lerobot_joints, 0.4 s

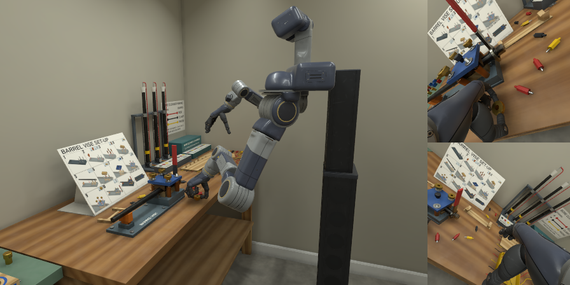R joints 54 81 -69 122 60 -95 59, 442 -184 275, 0 0 -100, 100 0 0, 96, tips 15 -12 123, 21 106 124, 4 106 125, -13 107 122, -28 104 102. L joints 37 30 -92 99 -4 -84 70, 449 67 8, 0 0 -100, -98 -20 0, 14, tips 17 -27 106, 18 -66 108, 6 -45 63, -10 -43 56, -22 -42 50. Torso joints 651. Base. Camera -58 1121 501, 37 -91 -20, -93 -37 -2
{"right_j1.pos": 54.5, "right_j2.pos": 81.4, "right_j3.pos": -68.5, "right_j4.pos": 122.5, "right_j5.pos": 60.1, "right_j6.pos": -95.4, "right_j7.pos": 58.7, "right_grip.pos": 100, "right_thumb_x.pos": 14.9, "right_thumb_y.pos": -12.0, "right_thumb_z.pos": 123.1, "right_index_x.pos": 21.1, "right_index_y.pos": 105.7, "right_index_z.pos": 124.2, "right_middle_x.pos": 3.9, "right_middle_y.pos": 106.3, "right_middle_z.pos": 125.3, "right_ring_x.pos": -12.5, "right_ring_y.pos": 106.7, "right_ring_z.pos": 121.6, "right_little_x.pos": -28.1, "right_little_y.pos": 104.4, "right_little_z.pos": 102.2, "left_j1.pos": 37.0, "left_j2.pos": 30.4, "left_j3.pos": -91.7, "left_j4.pos": 99.1, "left_j5.pos": -4.3, "left_j6.pos": -84.4, "left_j7.pos": 70.3, "left_grip.pos": 14, "left_thumb_x.pos": 17.3, "left_thumb_y.pos": -26.7, "left_thumb_z.pos": 106.4, "left_index_x.pos": 18.1, "left_index_y.pos": -66.2, "left_index_z.pos": 107.6, "left_middle_x.pos": 6.4, "left_middle_y.pos": -44.6, "left_middle_z.pos": 63.0, "left_ring_x.pos": -10.4, "left_ring_y.pos": -43.2, "left_ring_z.pos": 55.7, "left_little_x.pos": -22.0, "left_little_y.pos": -41.8, "left_little_z.pos": 50.4, "t1.pos": 650.6, "forward.pos": 0.0, "left.pos": 0.0, "turn_left.pos": 0.0}

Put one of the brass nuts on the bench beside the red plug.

{"right_j1.pos": 54.4, "right_j2.pos": 81.4, "right_j3.pos": -68.6, "right_j4.pos": 122.4, "right_j5.pos": 60.1, "right_j6.pos": -95.4, "right_j7.pos": 58.6, "right_grip.pos": 100, "right_thumb_x.pos": 14.9, "right_thumb_y.pos": -12.0, "right_thumb_z.pos": 123.1, "right_index_x.pos": 21.1, "right_index_y.pos": 105.6, "right_index_z.pos": 124.3, "right_middle_x.pos": 3.9, "right_middle_y.pos": 106.3, "right_middle_z.pos": 125.3, "right_ring_x.pos": -12.6, "right_ring_y.pos": 106.7, "right_ring_z.pos": 121.6, "right_little_x.pos": -28.1, "right_little_y.pos": 104.3, "right_little_z.pos": 102.2, "left_j1.pos": 37.6, "left_j2.pos": 29.8, "left_j3.pos": -92.5, "left_j4.pos": 98.2, "left_j5.pos": -4.9, "left_j6.pos": -83.1, "left_j7.pos": 70.5, "left_grip.pos": 0, "left_thumb_x.pos": 18.1, "left_thumb_y.pos": -34.7, "left_thumb_z.pos": 103.5, "left_index_x.pos": 19.4, "left_index_y.pos": -56.2, "left_index_z.pos": 103.8, "left_middle_x.pos": 6.3, "left_middle_y.pos": -44.6, "left_middle_z.pos": 62.9, "left_ring_x.pos": -10.6, "left_ring_y.pos": -43.5, "left_ring_z.pos": 55.4, "left_little_x.pos": -21.5, "left_little_y.pos": -41.3, "left_little_z.pos": 50.7, "t1.pos": 650.5, "forward.pos": -0.1, "left.pos": 0.1, "turn_left.pos": 0.0}
